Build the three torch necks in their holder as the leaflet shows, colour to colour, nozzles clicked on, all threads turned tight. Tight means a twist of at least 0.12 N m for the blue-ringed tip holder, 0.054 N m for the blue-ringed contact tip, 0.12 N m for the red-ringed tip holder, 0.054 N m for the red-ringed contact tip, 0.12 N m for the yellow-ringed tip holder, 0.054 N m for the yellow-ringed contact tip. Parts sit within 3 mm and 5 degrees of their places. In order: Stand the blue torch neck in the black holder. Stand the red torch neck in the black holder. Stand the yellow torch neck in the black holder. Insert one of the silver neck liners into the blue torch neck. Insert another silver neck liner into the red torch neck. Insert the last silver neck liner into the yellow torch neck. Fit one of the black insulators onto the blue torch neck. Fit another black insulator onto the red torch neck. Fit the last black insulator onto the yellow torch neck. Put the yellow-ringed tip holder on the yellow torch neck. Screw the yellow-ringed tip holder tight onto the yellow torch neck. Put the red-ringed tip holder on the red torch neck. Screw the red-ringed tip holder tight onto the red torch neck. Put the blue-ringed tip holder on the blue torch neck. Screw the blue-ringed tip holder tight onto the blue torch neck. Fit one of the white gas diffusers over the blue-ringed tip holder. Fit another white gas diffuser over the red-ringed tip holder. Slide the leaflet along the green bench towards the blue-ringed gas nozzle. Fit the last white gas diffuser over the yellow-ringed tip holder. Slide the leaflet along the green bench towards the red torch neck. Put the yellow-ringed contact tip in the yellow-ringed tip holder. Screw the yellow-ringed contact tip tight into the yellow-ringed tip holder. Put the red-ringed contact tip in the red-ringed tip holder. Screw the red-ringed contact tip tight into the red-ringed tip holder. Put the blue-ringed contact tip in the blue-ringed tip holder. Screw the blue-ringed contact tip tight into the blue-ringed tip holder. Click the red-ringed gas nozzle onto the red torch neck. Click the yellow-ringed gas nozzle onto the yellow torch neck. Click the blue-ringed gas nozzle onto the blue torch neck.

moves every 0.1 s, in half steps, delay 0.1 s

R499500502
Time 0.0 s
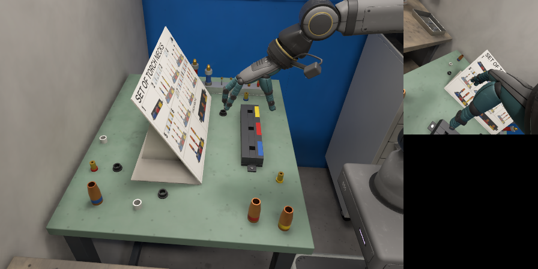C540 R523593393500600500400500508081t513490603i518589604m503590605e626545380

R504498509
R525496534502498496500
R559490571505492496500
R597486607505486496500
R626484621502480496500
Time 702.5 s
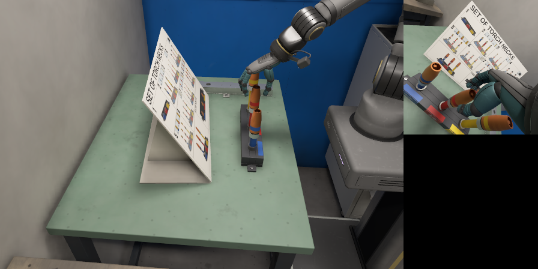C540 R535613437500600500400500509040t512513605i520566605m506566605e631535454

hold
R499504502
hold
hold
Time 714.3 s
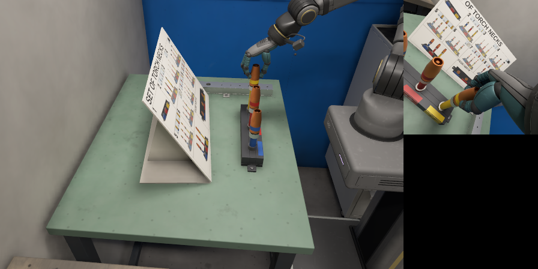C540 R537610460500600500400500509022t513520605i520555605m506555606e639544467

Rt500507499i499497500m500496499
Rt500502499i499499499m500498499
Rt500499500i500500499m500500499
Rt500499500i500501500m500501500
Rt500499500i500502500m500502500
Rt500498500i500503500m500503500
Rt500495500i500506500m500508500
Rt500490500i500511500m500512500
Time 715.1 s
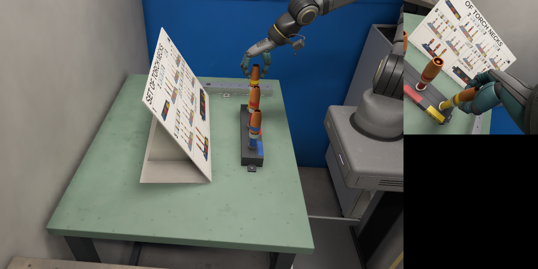C540 R537610460500600500400500509027t513518605i520558605m506558605e639544467

Rt500486500i500515500m500515500
Ri500513500m500513500
hold
hold
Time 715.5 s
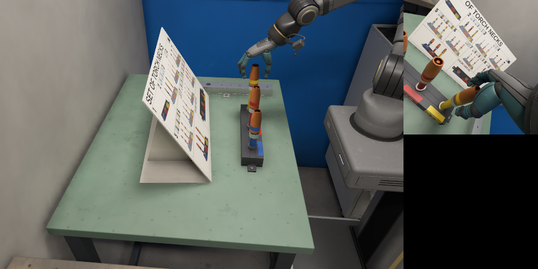C540 R537610460500600500400500509056t513505605i520574605m506574606e639544467

hold
hold
R497496501
R497476501
R499450502500498500500
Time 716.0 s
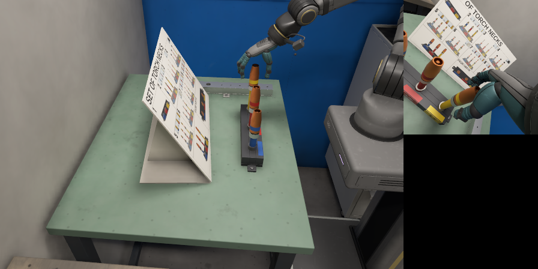C540 R537608460500600500400500509060t513503605i520575605m506576606e639544467

R504414509500492500500
R513390523500478500500e524542540
R525390546500452500500e522574569
R539408567500426500500e510598587
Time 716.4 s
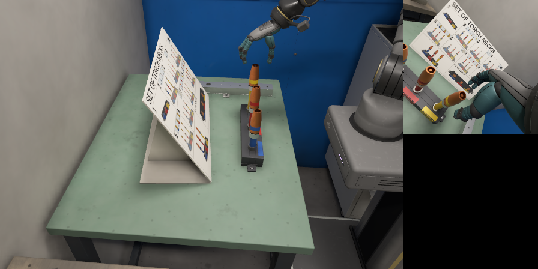C540 R539594463500600500400500499060t513503605i520575605m506576606e643550472

R545434577498410499500e489604587
R546456579498408499500e471594573
R539472571499414497500e459574555
R535484562501424498500e457552538
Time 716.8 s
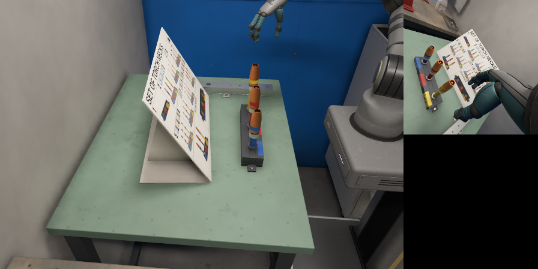C540 R547584476500600500416500446060t513503605i520575605m506576606e640565485

R529492552501436498500e463528523
R524500543501450498500e474508511
R518510530500466500500e486502504
R510516519501480498500
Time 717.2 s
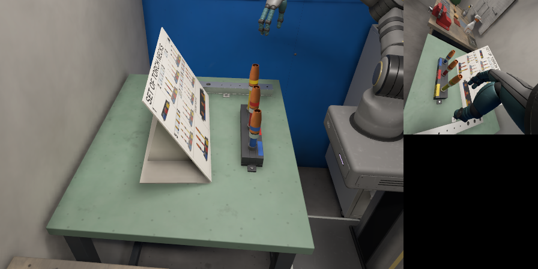C540 R551584483500600500434499425060t513503605i520575605m506576606e636569488

R504514509
R500508504
hold
R500502500500500500500
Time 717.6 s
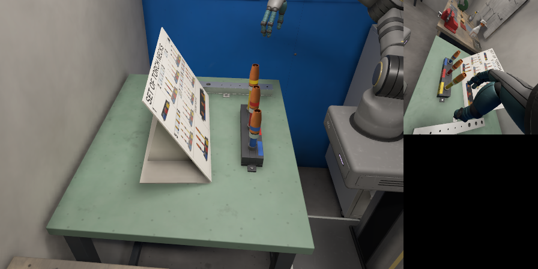C540 R552585484500600500436500424060t513503605i520575605m506576606e635569488

hold
R498500499
hold
hold
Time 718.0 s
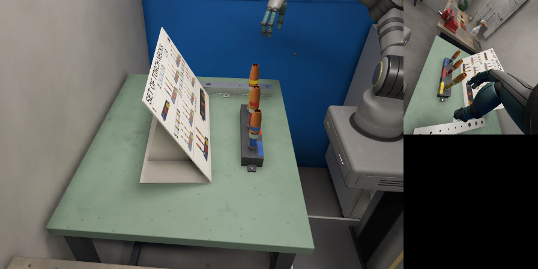C540 R552585484500600500436500424060t513503605i520575605m506576606e635569488

hold
hold
hold
hold
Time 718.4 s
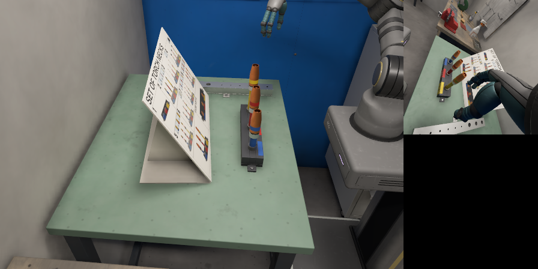C540 R552585484500600500436500424060t513503605i520575605m506576606e635569488

hold
hold
hold
hold
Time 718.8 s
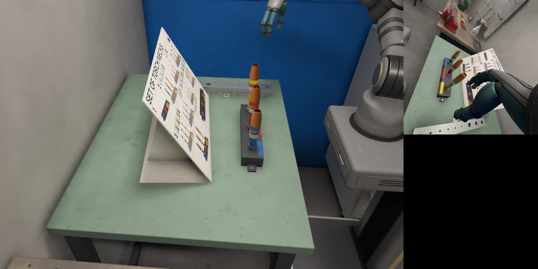C540 R552585484500600500436500424060t513503605i520575605m506576606e635569488

done
